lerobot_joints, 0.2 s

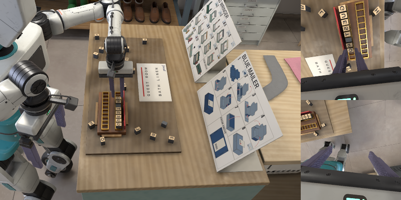R joints 142 49 -102 111 -48 104 -117, 328 -212 1178, 0 0 -100, 0 -100 0, 128. L joints 92 50 -83 121 93 -96 -1, 391 191 972, 6 0 -100, -95 -30 -5, 25. Torso joints 357. Base. Camera 639 -565 1893, -9 64 -76, 96 25 10
{"right_j1.pos": 142.3, "right_j2.pos": 49.2, "right_j3.pos": -102.1, "right_j4.pos": 111.1, "right_j5.pos": -48.2, "right_j6.pos": 103.9, "right_j7.pos": -116.5, "right_grip.pos": 100, "left_j1.pos": 92.4, "left_j2.pos": 50.1, "left_j3.pos": -83.1, "left_j4.pos": 121.1, "left_j5.pos": 92.9, "left_j6.pos": -95.8, "left_j7.pos": -1.2, "left_grip.pos": 20, "t1.pos": 356.9, "forward.pos": 0.0, "left.pos": 0.0, "turn_left.pos": 0.0}

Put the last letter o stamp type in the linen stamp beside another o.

{"right_j1.pos": 142.3, "right_j2.pos": 49.4, "right_j3.pos": -102.1, "right_j4.pos": 111.1, "right_j5.pos": -48.3, "right_j6.pos": 103.9, "right_j7.pos": -116.6, "right_grip.pos": 100, "left_j1.pos": 93.9, "left_j2.pos": 43.6, "left_j3.pos": -81.8, "left_j4.pos": 118.4, "left_j5.pos": 95.1, "left_j6.pos": -97.9, "left_j7.pos": -8.8, "left_grip.pos": 25, "t1.pos": 356.9, "forward.pos": -0.1, "left.pos": -0.1, "turn_left.pos": 0.0}
